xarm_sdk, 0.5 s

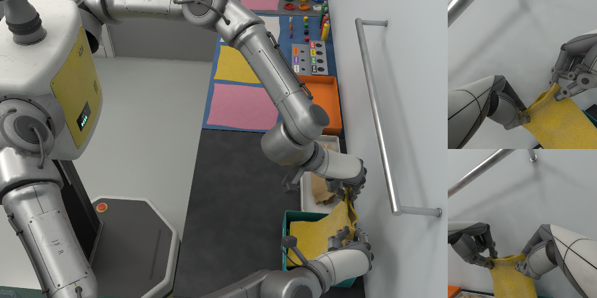R 767 -260 228, 23 84 -49, 95 -9 30, 0, tips 17 42 134, 18 59 135, 7 48 68, -11 46 61. L 772 -173 237, 32 5 -95, -95 6 -32, 0, tips 17 -39 135, 18 -56 136, 7 -49 68, -11 -47 60. Base. Camera 525 -720 1036, -5 64 -77, 100 7 0
right.set_servo_cartesian([766.5, -259.6, 227.7, 148.6, -55.0, 111.3])
right.set_gripper_position(0)
right.move_thumb(17.1, 41.8, 133.7)
right.move_index(17.6, 58.9, 135.1)
right.move_middle(7.3, 48.2, 67.5)
right.move_ring(-11.0, 46.1, 60.5)
left.set_servo_cartesian([771.7, -173.2, 236.6, -161.6, 3.5, -92.3])
left.set_gripper_position(0)
left.move_thumb(16.5, -38.9, 135.3)
left.move_index(17.9, -55.8, 135.7)
left.move_middle(6.9, -48.7, 67.5)
left.move_ring(-10.8, -46.8, 60.3)
base.move(0.0, 0.0, 0.0)

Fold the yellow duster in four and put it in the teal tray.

right.set_servo_cartesian([767.1, -260.0, 227.4, 148.7, -55.0, 111.1])
right.move_thumb(18.0, 57.3, 128.0)
right.move_index(20.3, 43.1, 128.5)
right.move_middle(7.2, 48.2, 67.4)
right.move_ring(-11.0, 45.7, 60.4)
left.set_servo_cartesian([771.8, -172.9, 236.8, -161.5, 3.5, -92.3])
left.move_thumb(18.5, -59.8, 128.3)
left.move_index(20.8, -36.7, 128.0)
left.move_middle(6.9, -49.0, 67.6)
left.move_ring(-10.8, -46.1, 60.6)
base.move(0.1, -0.1, 0.0)
